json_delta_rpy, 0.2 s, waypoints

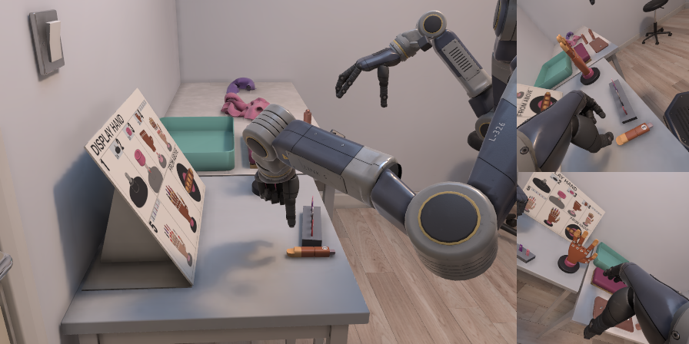R 401 -301 221, 19 5 -98, 95 25 20, 96, tips 15 -12 123, 21 106 124, 4 106 125, -13 107 122, -28 104 102. L 470 124 81, -14 -5 -99, -35 94 0, 17, tips 15 -24 124, 15 -69 125, 6 -44 74, -10 -40 66, -22 -39 60. Base. Camera 273 883 494, 30 -87 -38, -94 -33 0

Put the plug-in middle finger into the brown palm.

{"right": {"position": {"x": 0.1, "y": -0.2, "z": -0.3}, "rotation": {"roll": 0.1, "pitch": 0.0, "yaw": 0.0}}, "left": {"position": {"x": -6.7, "y": 16.8, "z": -23.9}, "rotation": {"roll": -2.5, "pitch": 6.5, "yaw": -0.2}, "thumb": {"thumb_x": 0.1, "thumb_y": 0.1, "thumb_z": 0.0}, "index": {"index_x": 0.1, "index_y": 0.0, "index_z": 0.0}, "middle": {"middle_x": 0.1, "middle_y": -0.7, "middle_z": 0.1}, "ring": {"ring_x": 0.0, "ring_y": -0.1, "ring_z": -0.2}, "little": {"little_x": 0.3, "little_y": 0.0, "little_z": -0.6}}, "base": {"forward": 0.0, "left": 0.1, "turn_left": 0.0}}
